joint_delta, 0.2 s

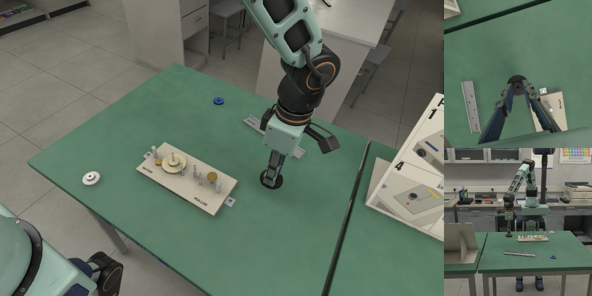R joints 13 40 -19 102 18 41 48, 475 -238 94, 1 -1 -100, -100 -1 -1, 25. Torso joints 383. Base. Camera 109 -293 564, 58 31 -75, 52 -85 5

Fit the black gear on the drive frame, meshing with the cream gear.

R444446492579494479539476
